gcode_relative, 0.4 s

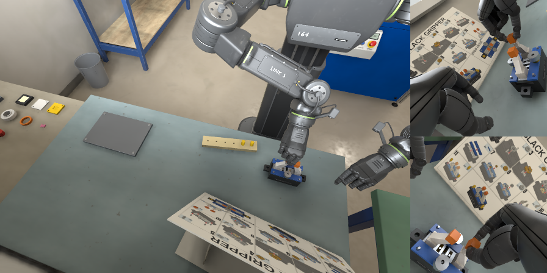R 510 -20 115, 3 -2 -100, 100 1 3, 3, tips 14 29 104, 13 51 105, 5 38 53, -9 36 47, -18 35 43. L 526 132 102, 13 -18 -97, -69 69 -22, 13, tips 12 -21 105, 13 -58 106, 5 -36 62, -9 -34 56, -18 -33 50. Base. Camera 855 -166 677, -52 -18 -84, -30 95 -1

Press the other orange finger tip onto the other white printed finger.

T1 G91 G1 X0.0 Y0.5 Z-5.5 A0.0 B0.0 C0.0 S0.0
T1 M100 (thumb) -1.1 -0.6 0.8
T2 G91 G1 X0.0 Y0.0 Z0.0 A0.0 B0.0 C0.0 S13.1
